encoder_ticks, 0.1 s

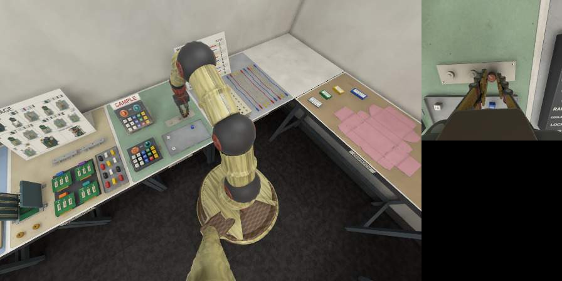R joints 10 29 33 79 0 40 -2, 647 -105 41, -1 0 -100, -13 -99 0, 22. Torso joints 264. Camera 30 151 885, 35 -28 -89, -62 -79 0
2159,2373,2420,2943,2047,2504,2023,22,264

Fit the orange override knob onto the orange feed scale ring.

2147,2340,2412,2960,2043,2523,2067,16,264
